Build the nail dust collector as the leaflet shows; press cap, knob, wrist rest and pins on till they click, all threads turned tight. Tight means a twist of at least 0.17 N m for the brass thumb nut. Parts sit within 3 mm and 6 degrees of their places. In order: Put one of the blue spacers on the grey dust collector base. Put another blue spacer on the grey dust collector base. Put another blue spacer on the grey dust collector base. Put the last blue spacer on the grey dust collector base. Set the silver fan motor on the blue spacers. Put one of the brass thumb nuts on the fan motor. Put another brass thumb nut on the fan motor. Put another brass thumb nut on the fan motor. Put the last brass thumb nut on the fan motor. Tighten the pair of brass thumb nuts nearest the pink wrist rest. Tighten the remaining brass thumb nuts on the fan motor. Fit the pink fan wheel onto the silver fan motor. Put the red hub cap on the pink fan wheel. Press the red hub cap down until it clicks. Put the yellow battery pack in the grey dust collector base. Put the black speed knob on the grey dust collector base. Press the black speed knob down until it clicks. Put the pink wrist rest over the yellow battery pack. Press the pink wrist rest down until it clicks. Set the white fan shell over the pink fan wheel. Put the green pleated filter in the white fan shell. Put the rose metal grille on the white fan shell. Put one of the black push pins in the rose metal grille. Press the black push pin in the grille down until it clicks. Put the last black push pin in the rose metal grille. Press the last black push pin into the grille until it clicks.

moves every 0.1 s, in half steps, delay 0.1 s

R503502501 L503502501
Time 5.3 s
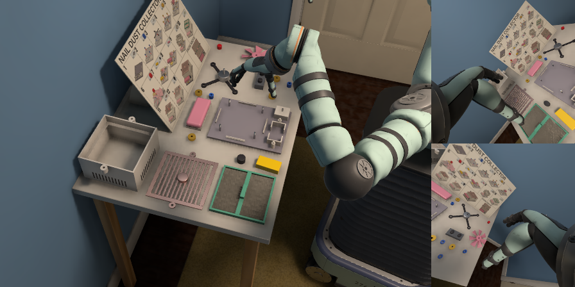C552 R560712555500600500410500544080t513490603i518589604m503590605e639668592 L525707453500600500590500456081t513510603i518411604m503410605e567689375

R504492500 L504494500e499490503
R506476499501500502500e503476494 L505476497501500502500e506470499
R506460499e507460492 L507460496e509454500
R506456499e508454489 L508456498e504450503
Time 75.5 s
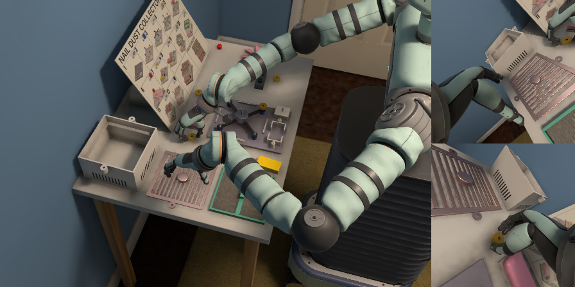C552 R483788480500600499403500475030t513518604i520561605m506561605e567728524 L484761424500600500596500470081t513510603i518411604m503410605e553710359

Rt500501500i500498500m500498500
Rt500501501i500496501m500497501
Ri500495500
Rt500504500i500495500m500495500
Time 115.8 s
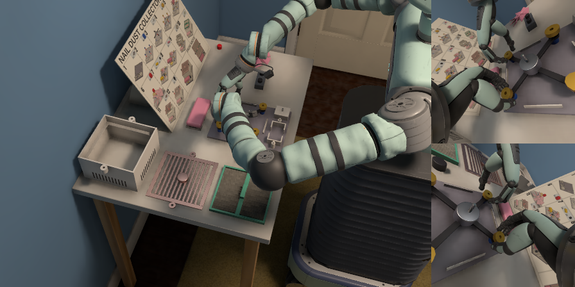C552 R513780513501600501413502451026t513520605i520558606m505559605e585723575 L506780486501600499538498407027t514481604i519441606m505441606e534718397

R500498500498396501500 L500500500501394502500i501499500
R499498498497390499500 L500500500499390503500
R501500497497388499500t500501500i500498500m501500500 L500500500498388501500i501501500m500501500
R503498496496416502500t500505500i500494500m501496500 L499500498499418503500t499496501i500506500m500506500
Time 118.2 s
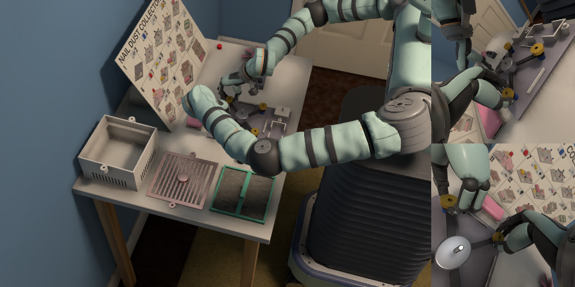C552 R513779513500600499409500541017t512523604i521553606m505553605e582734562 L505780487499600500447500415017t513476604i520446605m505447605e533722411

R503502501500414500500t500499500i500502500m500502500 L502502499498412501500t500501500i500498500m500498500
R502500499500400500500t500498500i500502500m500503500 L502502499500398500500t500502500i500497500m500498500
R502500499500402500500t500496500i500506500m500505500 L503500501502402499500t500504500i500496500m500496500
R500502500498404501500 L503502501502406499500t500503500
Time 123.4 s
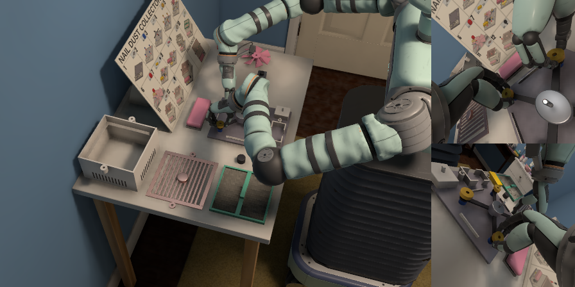C552 R513779513500600501485501401017t512524604i521553605m505553605e578722567 L505780487501600499596499473017t512477604i520447605m505447605e536727406

R503502501500602500500t502515496i498491498m500495498 L504500498502604499500
R504502498498594501500t502516495i498490497m500494497e515498519 L504502500501600497500t502485496e483442482
R504502498498590501500e516532500 L504500498502596499500
R502502499498592501500 L502500499502592499500
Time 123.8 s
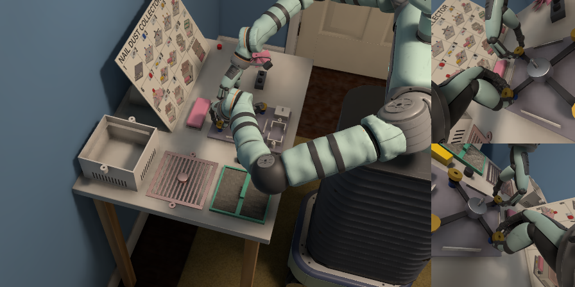C552 R513780513501600501422501438016t511524604i521553605m505554605e584719575 L506780486500600499549499413017t512476604i520446605m504447605e534718397

R500500500501592502500 L502500499500590500500
R500500500501596502500 L502500499500596500500
R500500500501602502500 L502500499502606499500
R501500502503584501500t502508498i498496499m500497499 L504500500504588498500t501492498i499505499m500504499
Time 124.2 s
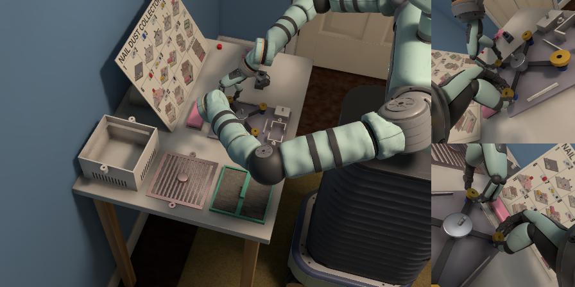C552 R513780513500600499400500503016t511525604i521553605m505554604e584728570 L505780486499600499481499402017t513476604i520446605m505447605e533718403

R501500502502544499500t499500500i500499500m500500501 L504500500502546499500t499500500i500501500m500501500
R501500502502490499500t500499500i500501500m500501500 L503500501498488501500t500501500i500499500m500499500
R503502501502434499500t500499500i500502500m500502500e510468544 L503500501498430501500t500501500i500498500m500498500
R503502501500406500500t500499500i500503500m500503500 L502500499499404503500t500501500i500497500m500497500
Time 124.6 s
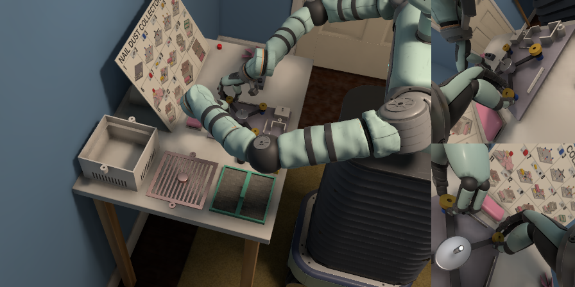C552 R513779513500600499406500534019t510522604i521553606m504554605e582732564 L505780486500600500450500414019t513478605i520445606m504447605e533720410

R502500499500406500500t500498500i500503500m500503500 L502500499501404502500t500502500i500497500m500497500e493456449
R500500500500412500500t500496500i500504500m500504500 L502502499501410502500t500504500i500496500m500495500
R501502502500414500500t500497500i500504500m500502500 L504502500502414499500t500503500e500490484
R501502502498414501500t501498500i499503500 L505500502502414499500m501497500e516546487
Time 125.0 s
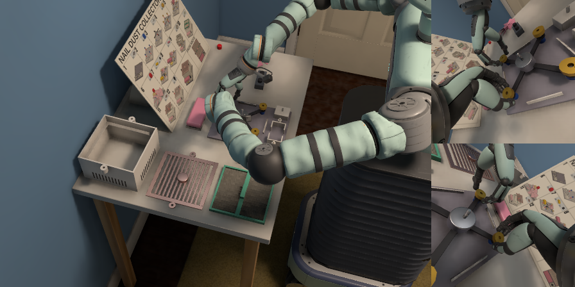C552 R513779513501600500403501475023t511521604i521556606m504557605e585723574 L505780486499600499510499401024t513479605i520442606m504444605e532712399

R501500502497410499500m501501500 L501500502501410502500
R500500500500404500500 L499500498501400502500
R499500498500396500500t501500500 L499500498501392502500
R502500499499392498500 L500500500499388503500
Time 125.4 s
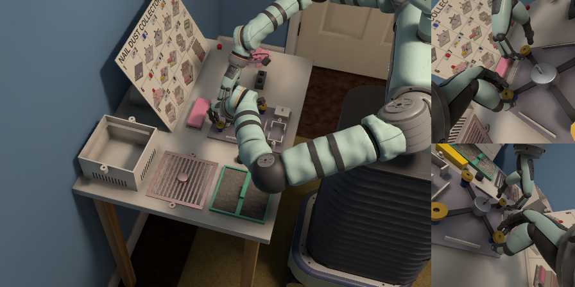C552 R513780513501600501439501421028t512519604i521560606m505559605e582719573 L506780486501600499570499428029t513481605i520440606m505440605e535722399

R502498499497404499500t501504500i500495500m500497500 L500502500499402503500t500495500i500506500m500504500
R503500496498448501500t501505500i500494500m500496500 L502500499499446503500t500494500i500507500m500505500
Ri500494500m500496500 L504500498498486501500i500507500m500505500
Rt500502500i500494500m500496500 L504502498t499500500i500507500m500506500
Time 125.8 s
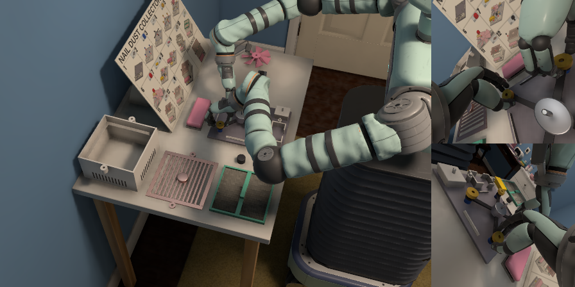C552 R513780513500600500508500400023t512521604i520556606m505558605e575722561 L505779487500600501600500495023t513479605i520444606m505443605e537729410

R503500501t500499500i500494500m500496501 Lt500501500m500506500
Ri499499500m500496501 Lt500497499i500503499m500501499
Rt500502500i499497499m500499500 Lt501489498i499505498m500503498
R503502501500514500500t501509498i499494498m500498498 L504502500500514500500t501483495i499507497m500505497
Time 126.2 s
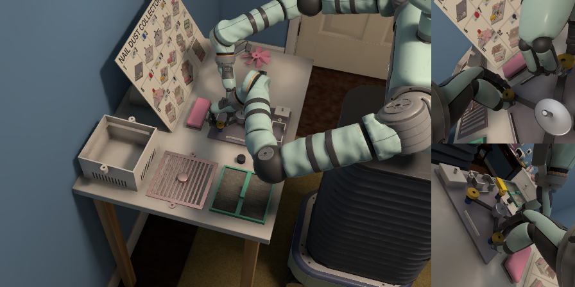C552 R513779513500600500508500400020t512521605i521553606m505554606e574722561 L505779486500600500600500495020t513479605i520448607m506446606e537729411

R501502502500556500500t501515496i499490497m500495497 L504502500499556498500t501482495i498509497m499507497
R501502502502592499500t502518495i498489497m500492497 L502504499499592498500t501483495i498510497m499508497
R504502503500604500500t502516495i497489496 L502502499500606500500
R503502501499604503500m499492497 L503504496500606500500e487450455
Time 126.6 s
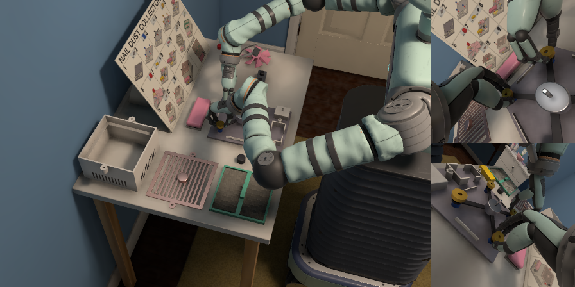C552 R513780513501600501470501404017t512524604i521553606m506554605e579721569 L506780487500600499591499459016t514476604i520448606m505446605e536726403

R503502501498598501500t503514496i497488496e515488524 L503504496501602497500
R503502501498594501500e516526505 L503504496501598497500
R503502501501596502500 L501502497502596499500
R501500502501596502500 L499502498500594500500
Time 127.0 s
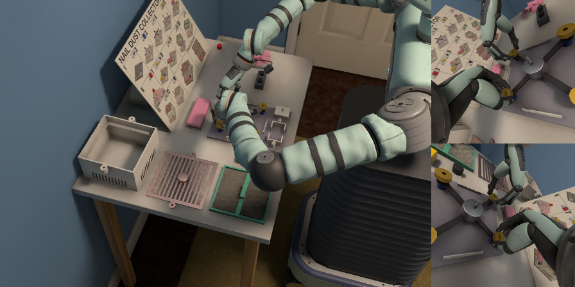C552 R513780513501600500418501442017t512524604i520553606m505554605e584720575 L506780486500600498544498410016t514475604i520448606m505446605e533716397

R501500502499600503500 L499502498500600500500
R501502502501604502500 L501502497502606499500
R501500502501584502500t501507498i499494498m500496498 L502502499504586498500t499492498i499506498m500504499
R503500501501544502500t499500500i500501500m500501500 L502502499502546499500t500501500i500501500m500501500
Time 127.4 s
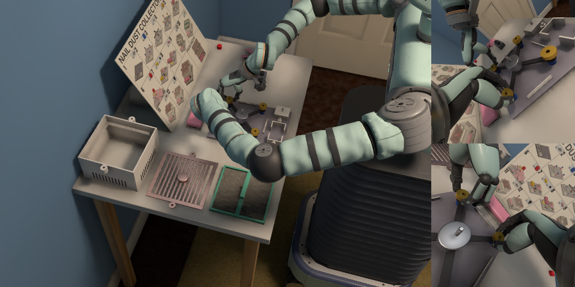C552 R513780513501600499403501523017t513524604i520552606m505554605e582729567 L506780486499600499463499407016t515475604i520447606m505446605e533720406

R503500501503490501500t500499500 L502502499500490500500t500501500i500499500m500499500
R503500501502434499500t500499500i500502500m500502500 L501502502498432501500t500502500i500498500m500498500
R502502499500404500500t500499500i500502500m500503500e517456557 L500502500498402501500t500502500i500498500m500498500
R502502499498400501500t500498500i500503500m500503500 L500500500500400500500t500502500i499498500m500497500
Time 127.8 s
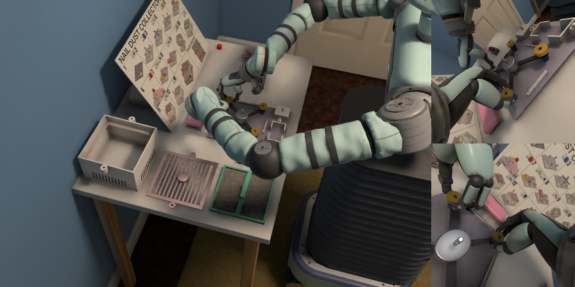C552 R513780513500600500404500528020t513522605i520554606m505555605e582729567 L506780486499600500458499409019t515477605i521446606m505445605e533720405

R502500499498404501500t500497500i499507499m500504500 L502500499502406499500t499505500i499493499m500496500
R503500501498410501500i499506499 L504502500502412499500t499504500i499494499e506504481
R501500502498412501500i500503499 L503500501501412502500t498502500i500496499m501498500e519554490
R500498500500410500500 L500500500501408502500i500500499
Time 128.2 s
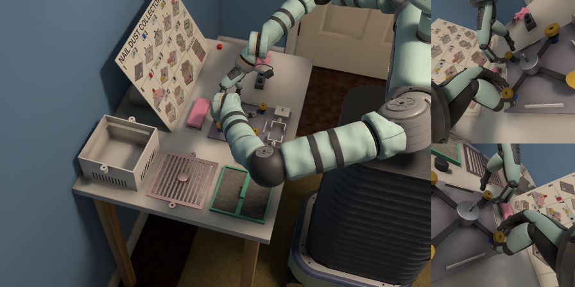C552 R513780513501600500413501450028t513519604i520560605m505559605e584720575 L506780486501600499536499407028t514481605i520440606m505441605e533715397

R497498499500406500500 L499500498501402502500i500501500
R499498498498400501500i500499500 L500502500499396503500
R504500498496394500500 L500502500498390501500
R504500498496408500500t500505500i500496500m500496500 L499500498498406501500t500495500i500504500m500505500
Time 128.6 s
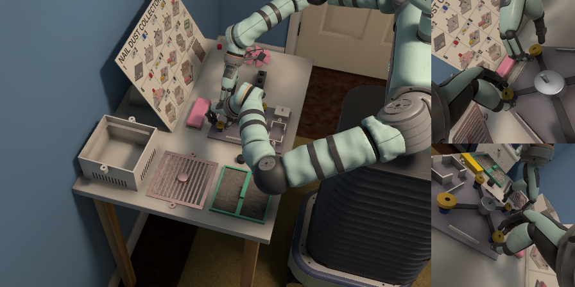C552 R513780513501600502458502409029t513519604i520561605m505560605e580720570 L506780486501600500584499446029t513482605i520439605m505440605e536727402

R503498496498452501500m500495500 L501500497499450503500i500505500
Ri500496500 L504502498498488501500t500495500i500505500m500506500
Rt500504500i500496500m500495500 Lt500500499i500505500m500506500
R502502499t500499500i500496500m500495500 Lt500501500i500505500m500506500
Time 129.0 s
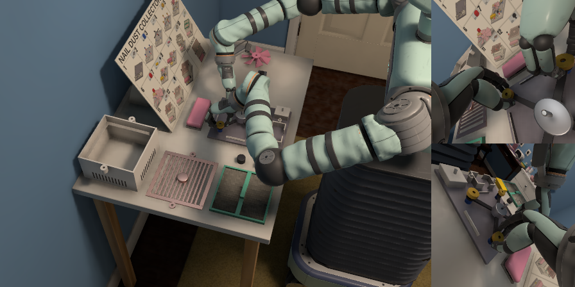C552 R513779513500600499508499400021t513522605i520557605m505556605e574721561 L505780486501600500600499496022t513479605i520444605m505445605e538732410

Ri500496500m501500500 Li500506500m500501500
Rt500502499i499500500m500499499 Lt500494499i500502499m500503498
R503502501500518500500t500510498i499498499m500496498 L502502499500518500500t501487497i499504498m499505497
R501502502503560501500t501514497i499496499m500493498 L503502501500560500500t502482495i499507497m499508496
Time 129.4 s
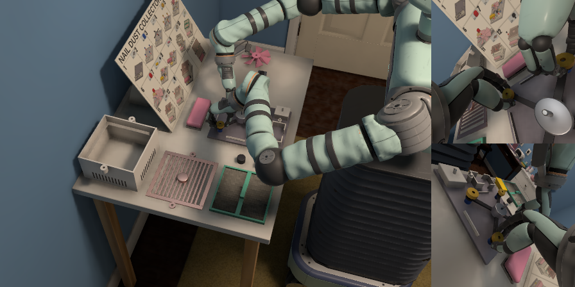C552 R513780513500600500508500400020t513521605i520554605m505555606e574721561 L505780486501600500600499495020t513479605i520447606m506447606e538732411

R501502502503594501500t501511498m500495499 L504500500501594502500t501485496i499507498e486460437
R504502500500602500500t502511497i499494498m500495498 L504500498501604502500t501485496i499508498
R504502500498598501500t502512497i499493498m499494498 L504500498500602500500
R505502497498594501500t502513496i499492498m499493497e511486521 L504500498501598497500
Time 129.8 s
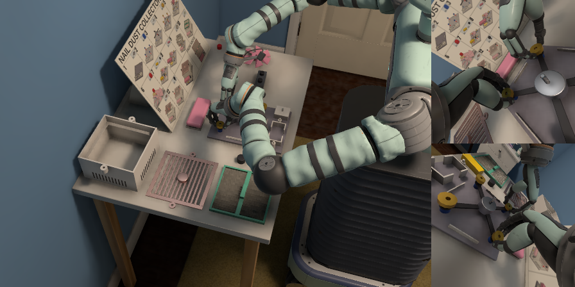C552 R513780513501600502451502413017t512525604i520555605m505554605e581718573 L505780486500600499580500440017t513476604i520446605m505448605e536725399

R505502497498590501500t503515496i499491498m500492497e515524506 L504500498502596499500i498509497e480446497
R504502498499590503500t503515495 L502500499502592499500
R502500499501592502500t504515495 L501500497502590499500
R501500497501596502500i498492497 L501500497502596499500
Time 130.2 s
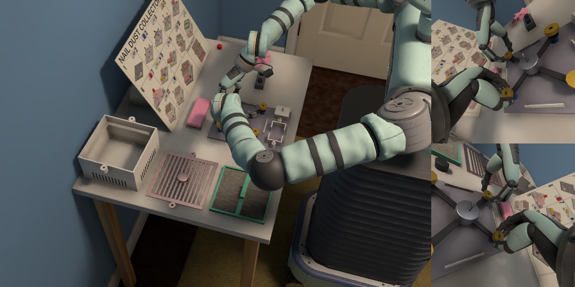C552 R513780513501600500407501465016t511525604i521555605m505553605e584721575 L505780486500600499520499402017t513476604i520446605m505447605e533716397

R501502497501602502500 L501500497500604500500
R501500497501590502500t502509497i499495498m499496498 L502500499502594499500t500492498i500506498m500505498
R502500499503552501500t500502500i500499500m500499500 L503500501502554499500t500499500i500501500m500501500
R502500499502502499500t499500500i501501501m500501500 L503500501500502500500t500501500i500499500m500499500
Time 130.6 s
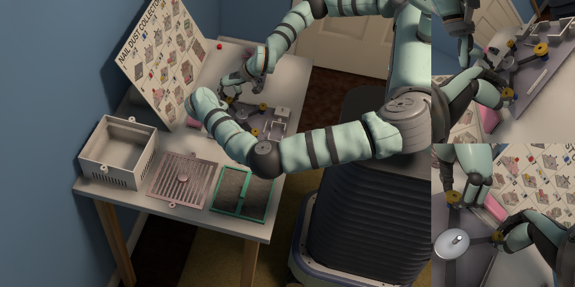C552 R513780513500600499404501528016t512525604i520554605m506553605e581729565 L505780486499600500457500410017t514476604i519446605m505447605e533721409

R502500499500444500500t500499500i500502500m500502500e510472535 L502500499498442501500t499501500i499498500m500498500
R502502499500408500500t500499500i500503500m500503500 L502500499498406501500t499501500i500498500m500497500
R502502499500402500500t500498500i500503500m500503500 L503500501500400500500t500502500i500497500m500497500
R502500499500408500500t500496500i500505500m500506500 L503502501502404499500t500504500i500496500m500496500
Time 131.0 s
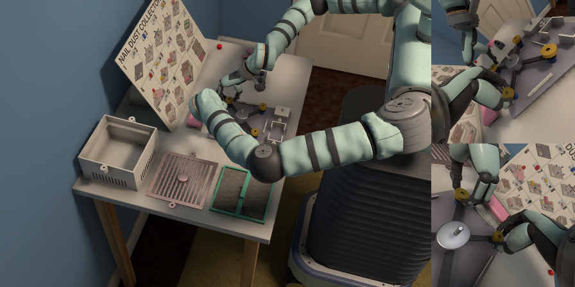C552 R513780513501600500401501514020t512522605i521556606m505554605e582726570 L505780486499600499471499404021t513478604i519444606m505446605e533719402

R502500499500410500500t501496500i500503500 L504502500502410499500t500503500m500497500e500486479
R503502501498412501500m500503500 L504502500502414499500m500497500e516540487
R501500502497412499500t501499500i499500500 L501500502501410502500
R498498501500408500500 L499500498501402502500
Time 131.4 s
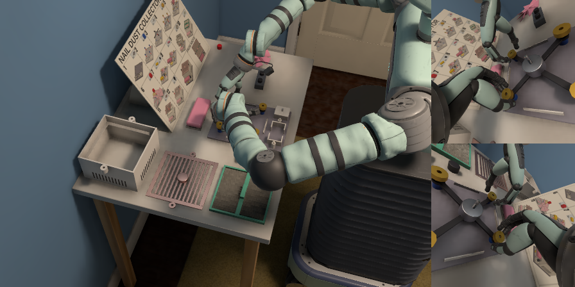C552 R513780513501600501420501440029t512519605i521561605m505560605e583717575 L506780486501600499547499412028t513481605i519440606m505441605e534718397

R499498498498402501500 L499500498501398502500m501499500
R504500498497396499500 L500502500499392503500
R504502498497398499500t500503500i500497500m500497500 L500502500498396501500t500496500i501504500m501503500
R503500496498436501500t500505500i500495500m500495500 L502500499498436501500t500495500i501506500m500505500
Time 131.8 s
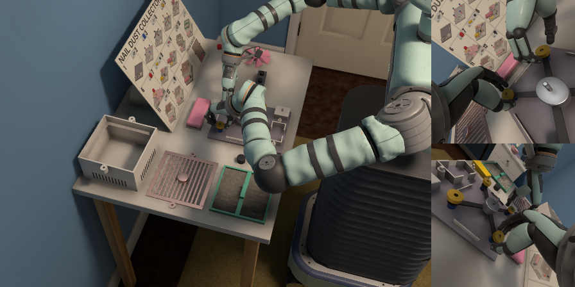C552 R513780513500600501481501402029t513518605i520560605m505560605e578720568 L505780486501600500595500469029t513481605i519439606m505440605e537728404

Rt500505500i500495500m500495500 Lt500495500i500506500
R504500498503500501500t500505500i500495500m500495500 Lt499500500i500506500m500505500
Rt500504500i500494500m500495500 Lt500501500i500506500m500505500
Rt500499500i500494500m500499500 Li500506500m500501500
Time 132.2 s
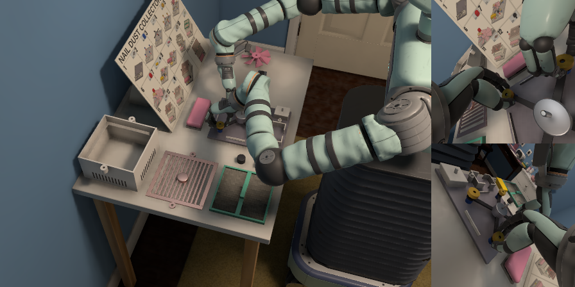C552 R513780513500600500508500400020t513523605i520555606m505556606e574721561 L505780486500600500600500497021t513478605i520446606m505445605e538732411

Rt500503499i500498499m500497499 Lt500496499i499503499m500502499
R503502501500508500500t501510497i499496498m500495497 L502502499500508500500t501489498i499504498m500504498
R502502504500546500500t501517495i499494497m499492497 L503502501500548500500t501483496i498507497m499507497
R502502504502586499500t502517495i499492498m499491497 L503502501500588500500t501485496
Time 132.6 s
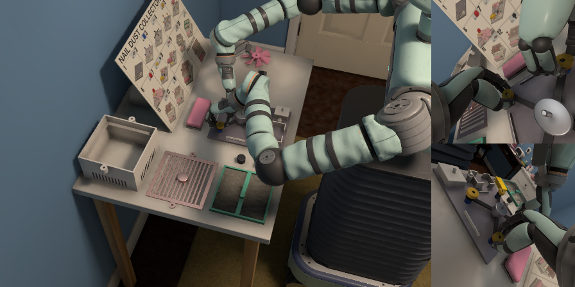C552 R513780513500600500506500400018t513523604i520554605m506555606e575721562 L505780486500600500600500494018t513478605i520448606m506446605e538732410

R503502501500602500500t501515495i499491497 L504502498500602500500t500485495
R503502501498600501500t501514496i498491497m500490496 L504502498500600500500t500485495i499508497m500507497
R504502500498594501500e513474527 L502502499500598500500
R504504498498592501500e517524511 L501502497502596499500i499509497
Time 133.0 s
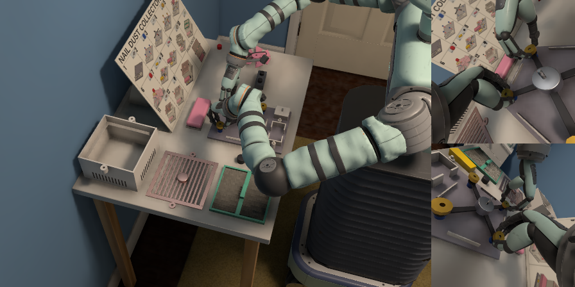C552 R513780513501600501441501420016t513526604i521554605m505555606e581717574 L506780486500600499573499431016t514476604i520448605m505446605e536725398

R504502500498594501500e519556494 L501500497502594499500
R503502501498596501500 L501500497500594500500
R503502501501598502500 L499500498500596500500
R503502501501604502500 L501502497502604499500t498486496
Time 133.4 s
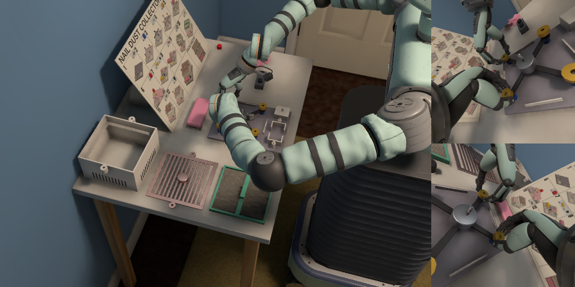C552 R513780513501600499405501468016t513526604i520554605m506555605e584724573 L506780486500600499519499402016t514476604i520448605m505446605e533718398

R500502500501602502500t501510497i499493498m499492497 L501500497502604499500t498490497i499507498m500506498
R502500499501566502500t500504499i500498499m500497499 L502500499502568499500t499497499i500502499m500502499
R503500501503520501500t499500500i500501500m500501500 L500500500502520499500t501501500i500499500m500500499
R503502501502460499500t500499500i500502500m500502500 L498500501498460501500t501501500m500499500
